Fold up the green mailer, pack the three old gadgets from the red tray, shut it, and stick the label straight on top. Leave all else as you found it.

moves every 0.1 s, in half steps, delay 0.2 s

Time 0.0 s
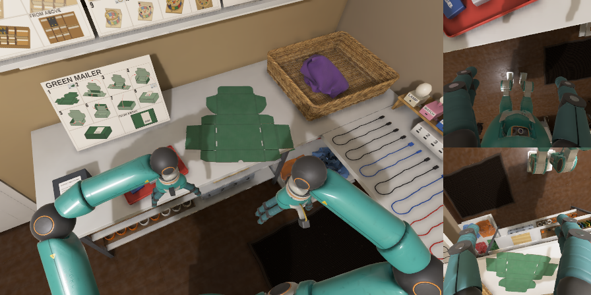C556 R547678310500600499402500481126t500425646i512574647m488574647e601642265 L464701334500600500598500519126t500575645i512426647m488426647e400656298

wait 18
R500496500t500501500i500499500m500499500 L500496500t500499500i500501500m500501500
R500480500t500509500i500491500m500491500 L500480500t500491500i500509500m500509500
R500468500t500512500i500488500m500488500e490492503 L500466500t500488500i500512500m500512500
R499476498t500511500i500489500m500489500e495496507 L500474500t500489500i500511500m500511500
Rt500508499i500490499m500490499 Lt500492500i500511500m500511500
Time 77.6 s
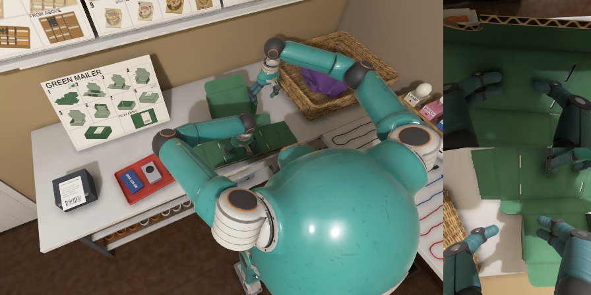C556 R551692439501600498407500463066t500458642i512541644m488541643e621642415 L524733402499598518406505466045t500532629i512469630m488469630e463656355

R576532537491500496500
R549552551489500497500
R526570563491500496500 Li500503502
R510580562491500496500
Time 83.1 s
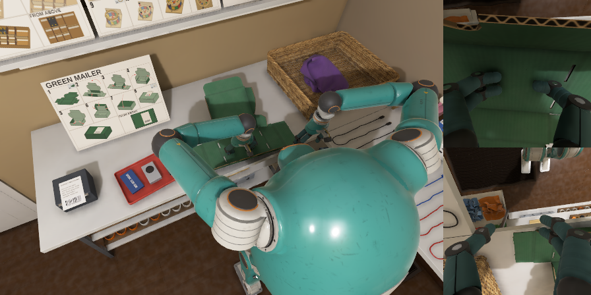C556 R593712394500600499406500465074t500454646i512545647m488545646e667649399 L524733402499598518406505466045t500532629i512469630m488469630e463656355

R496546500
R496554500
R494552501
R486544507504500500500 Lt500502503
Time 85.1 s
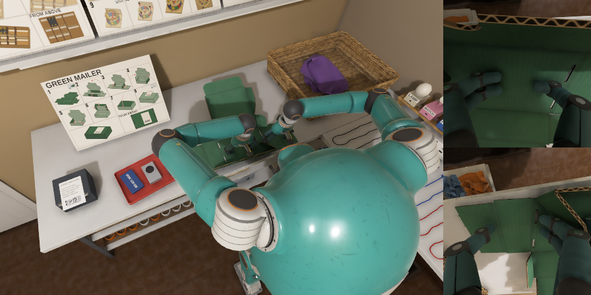C556 R563727410494599516406500466074t500454646i512544647m488546647e642665406 L524733402500598518406506466045t500532629i512469630m488469630e463656355

R494500467
R500502478 Li500496505
hold
hold
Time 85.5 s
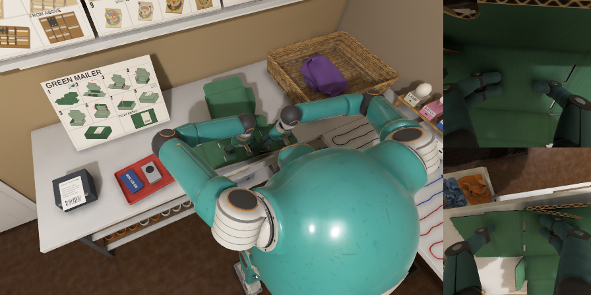C556 R561727403494599516406500466074t500454646i512545647m488546646e638667406 L524733402500598518406506466045t500531629i512469630m488469630e463656355

hold
R501472529495498498500t500503496i500497496m500495496
R506440555490498498500t500508491i500488486m500488486
R515420560489500497500t500512486i500487484m500487485
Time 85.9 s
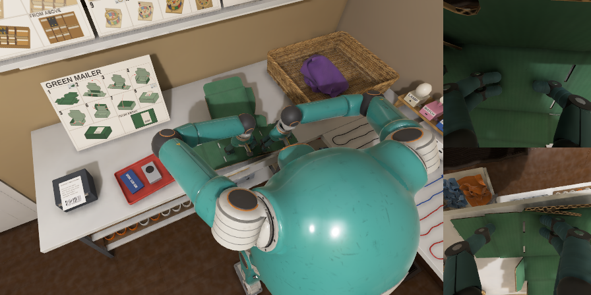C556 R561726403495599515406500466074t500454646i512546647m488545646e638667406 L524733402500598518406506466045t500531629i512469630m488469630e463656355

R528422549488500495500t500511491i500497498m500498499
R546444546489500497500t500509498i500497502m500497502
R567470546489500497500t500498501i500498497m500498497
R579496547489500497500t500496499i500497493m500497493
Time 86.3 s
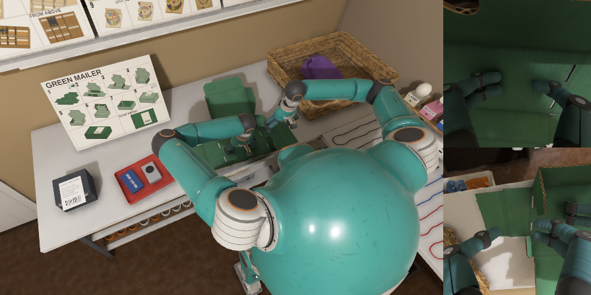C556 R566710415497600508406500465051t500467633i512535636m488535637e641656409 L524733402500598518406506466045t500531629i512469630m488469630e463656355

R577516544490500498500t500498495i500499494m500499494
R555532532502500508500t500503498i500499500m500499500
R529540517515498519500t500510496i500494499m500494499
R513544507519498524500t500501499i500499499m500499499 Lt500501503
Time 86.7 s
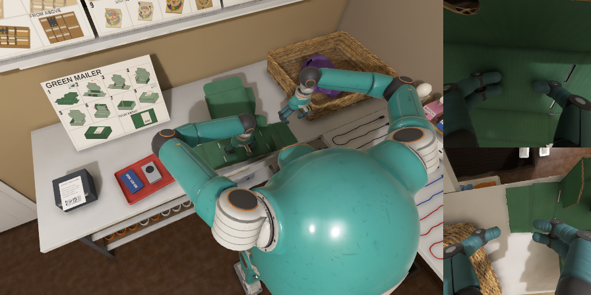C556 R581710424498600501406498466048t500466631i512531631m488531631e654651406 L524733402500598518406506466045t500531629i512469630m488469630e463656355

R505542504519498524500t500503499i500496498m500496498
R501528502513500516500t500496500i500503500m500503500
R500510500505500504500
Li500496506
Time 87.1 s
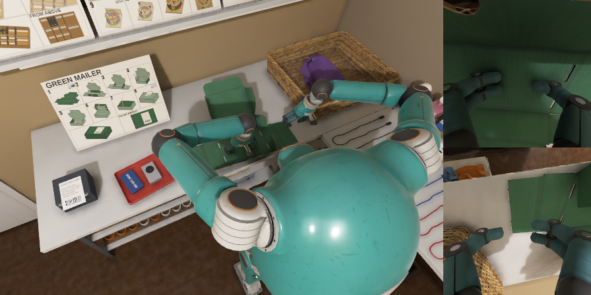C556 R584719425481597513408487463040t500471630i512528630m488528630e666654399 L524733402500598518406506466045t500531629i512469630m488469630e463656355

hold
hold
R499502503
R499514503
R498532501
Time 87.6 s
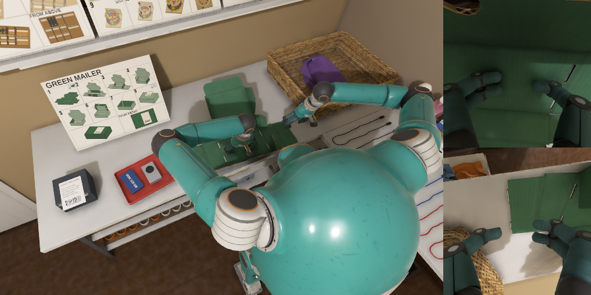C556 R584719425480597514408486463045t500468630i512531631m488530631e667655398 L524733402500598518406506466045t500532629i512469630m488469630e463656355

R498546496
R498550496 Li500495505
R497544499
R500532500
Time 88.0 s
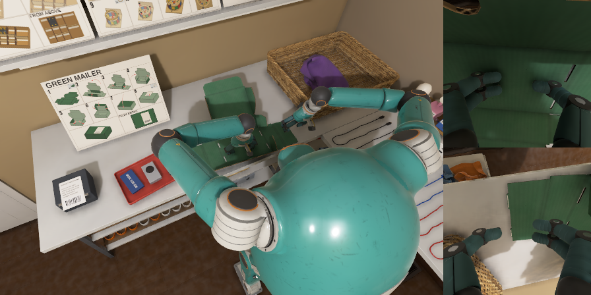C556 R583726424480597514408486463045t500468630i512531631m488531631e667658397 L524733402500598518406506466045t500532629i512469630m488469630e463656354

R501522502
R499518503
R499516503
hold
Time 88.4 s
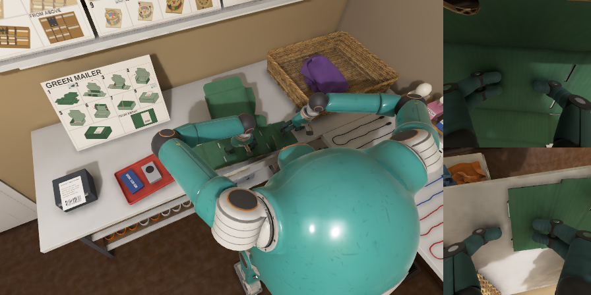C556 R583733424480597514408486463045t500468630i512531631m488531631e666662396 L524733402500598518406506466045t500531629i512469630m488469630e463656354

hold
R489506497t500499501
R480508492
R475510491
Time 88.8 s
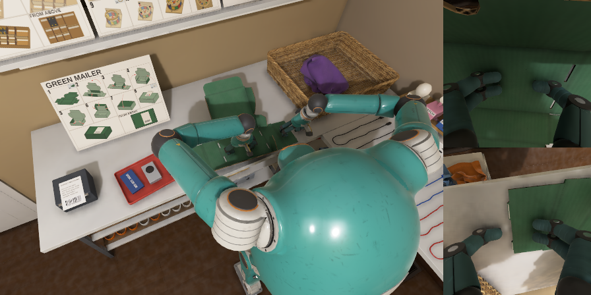C556 R583733424480597514408487463045t500469629i512531631m488531631e666662396 L524733402500598518406506466045t500531629i512469630m488469630e463656354

R473512491
R473512491 Li500495505
R475514491t500500503
R478514493497500504500
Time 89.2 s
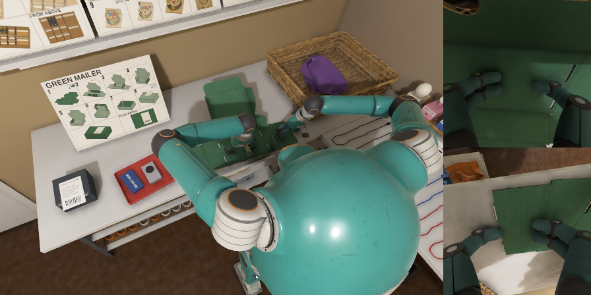C556 R579733423481597515408488463047t500467628i512531630m488531631e662664397 L524733402500598518406506466045t500531629i512469630m488469630e463656354

Rt500505503
R486516494t500507502 Li500494505
Rt500509502
R486514494t500510502
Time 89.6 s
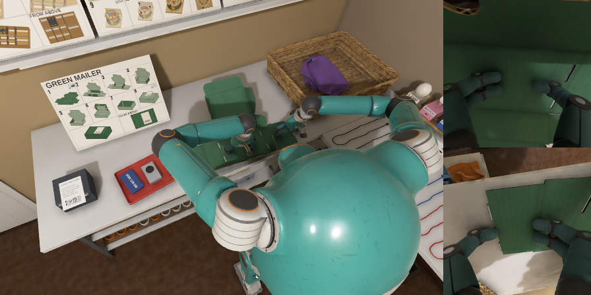C556 R577733422482597516407489464052t500462629i512531631m488531631e660665398 L524733402500598518406506466045t500532629i512469630m488469630e463656354

R484506495t500511503
R483498493t500512502
R481494494t500513501
R482494496t500515499
R482492496
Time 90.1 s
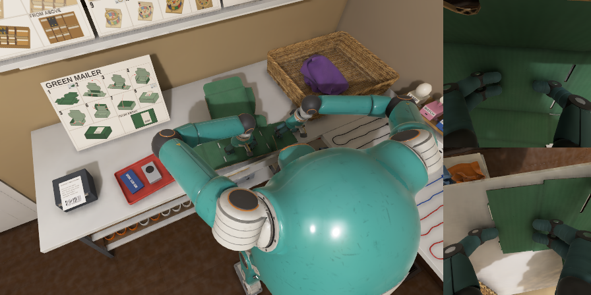C556 R577732422482597515407489464052t500462632i512531631m488531631e660665399 L524733402500598518406506466045t500531629i512469630m488469630e463656355

R482490496t500517495
R479486495t500518494
R479484495t500519492
R477484494t500519491
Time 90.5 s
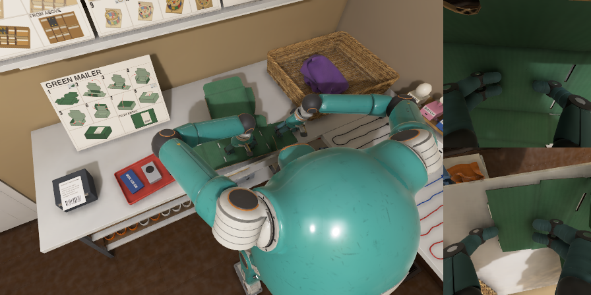C556 R577731422482597515408488464052t500461635i512531631m488531631e660664399 L524733402500598518406506466045t500532629i512469630m488469630e463656355

R476486492t500520491 Li500493505
Rt500519491
Rt500502498 Li500492505
Rt500490503
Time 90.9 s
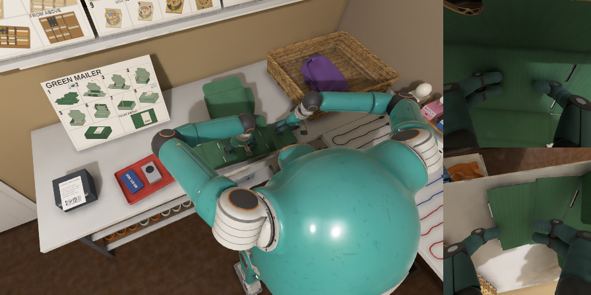C556 R575727421480597514408487463041t500473629i512531631m488531631e660663400 L524733402499598518406506466045t500532629i512470630m488469630e463655354

Rt500488504
hold
hold
Li500492505
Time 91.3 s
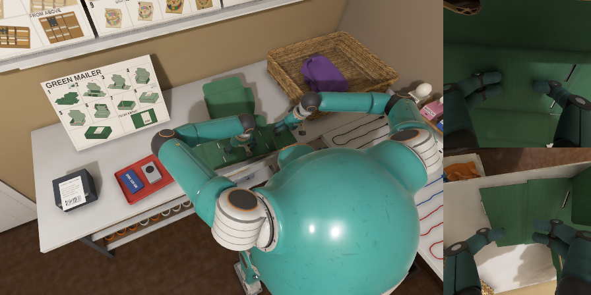C556 R574727421480597514408486463042t500472629i512531631m488531631e659663400 L523733402499598518406506466045t500532629i512469630m488469630e463655354

hold
hold
R501484502
R501466502
R499474503
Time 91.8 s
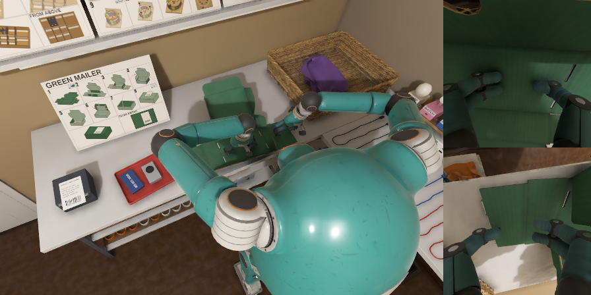C556 R574727421480597514408486463045t500468630i512531631m488531631e659663400 L523733402499598518406506466045t500532629i512469630m488469630e463655354

Li500491506
Lt500500503
hold
R506502503
R533504517
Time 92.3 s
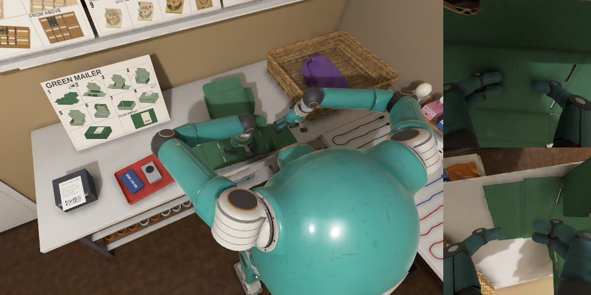C556 R574722421480597514408486463045t500468630i512531631m488531631e660661400 L523733402499598518406506466045t500531629i512469630m488469630e463655354

R557508527500498500500
R542534521
R517558507e506516490 Li500491506
R503552501
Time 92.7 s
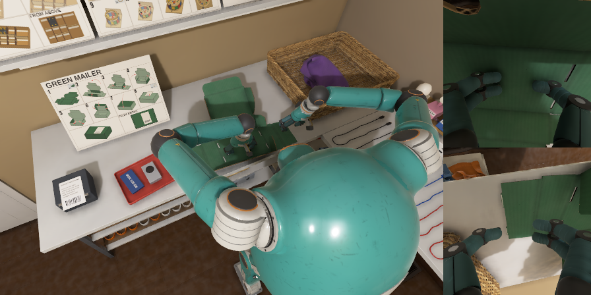C556 R582723424480597514408486463045t500468630i512531631m488531631e665658398 L523733402499598518406506466045t500531629i512469630m488469630e463655354

R499532503
R499522503
R501518502 Li500490506
R500514500
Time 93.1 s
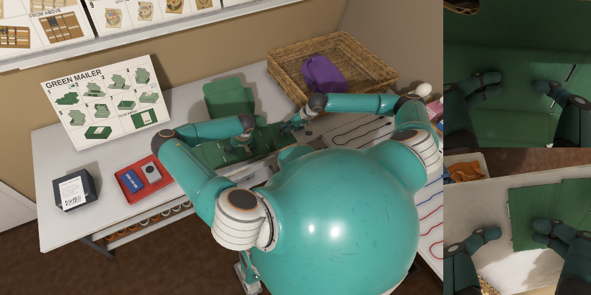C556 R582733424480597514408486463045t500468630i512531631m488531631e665662397 L523733402499598518406506466045t500531629i512469630m488469630e463655354

hold
hold
R489512497t500498502
R480512492t500498503
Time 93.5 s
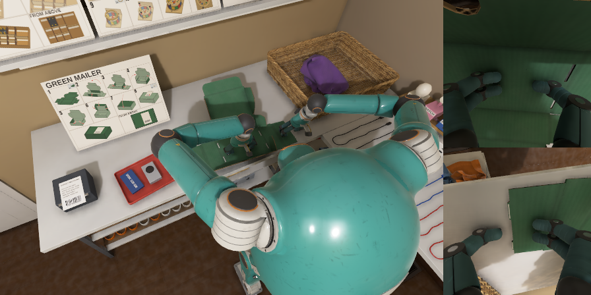C556 R582733425480597515408487462045t500469628i512531630m488531631e665662396 L523733402499598518406506466045t500531629i512469630m488469630e463655354

R475512491
R472514490 Lt500501502
R472516490t500500503
R474516489
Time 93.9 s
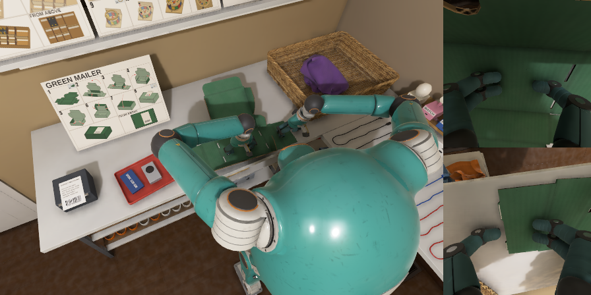C556 R579733423481597515408488462047t500467628i512531630m488531631e663664397 L523733402499598518406506466045t500531629i512469630m488469630e463655354

R479516490t500502503
Rt500505503 Li500489506
Rt500507503
Rt500509503
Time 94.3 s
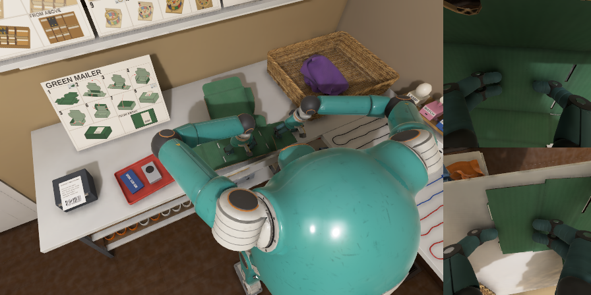C556 R577733423482597516408489463052t500462629i512531630m488531631e660665399 L523733402500598518406506466045t500532629i512470630m488469630e463656354

R487516493t500510503 Lt500500503
R486508494t500511503 Li500488507
R485500492t500512503
R483496493t500512501
R483496493t500514499
R481494494
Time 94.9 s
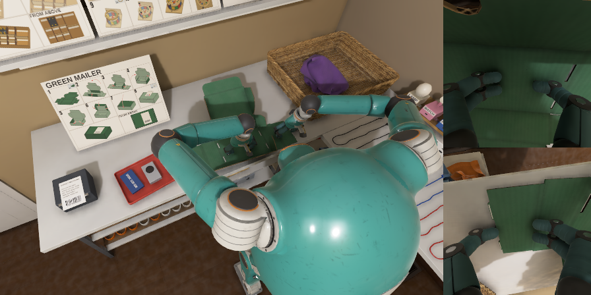C556 R577732422482597515408489463051t500463632i512531631m488531631e660665399 L523733402500598518406506466045t500532629i512469630m488469630e462656354

R481492494t500516495 Lt500499502i500487506
R481488494t500517494
R481486494t500518492
R478484493t500519491 Lt500499503
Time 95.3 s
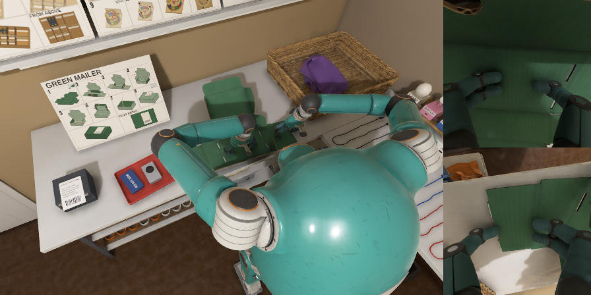C556 R576731422482597515408488463052t500462635i512531631m488531631e660664399 L523733402499598518406506466045t500532629i512469630m488469630e462656354

R476486492t500519491
Rt500520491
hold
R478502491t500520492
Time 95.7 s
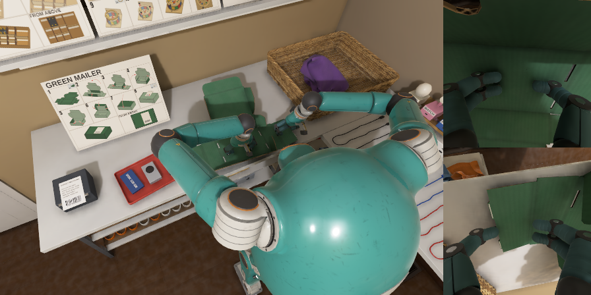C556 R576728422482597515408489463051t500463633i512531631m488531631e660663400 L523733402499598518406505466045t500531629i512469630m488469630e462655354

R478502491 Li500487506
Rt500520493
hold
R474498489
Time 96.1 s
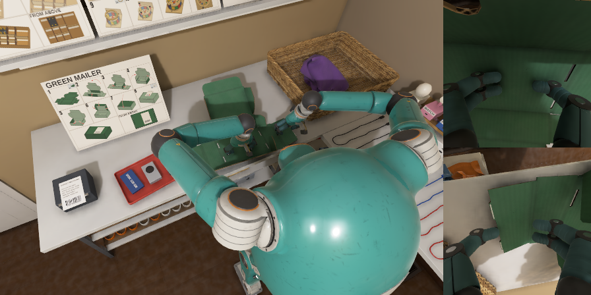C556 R576727422482597515408489463050t500464631i512531631m488531631e660662400 L523733402499598518406505466045t500531629i512469630m488469630e462655354

R469490489 Li500486507
R467488488
R466490486
R464494487 Lt500500502
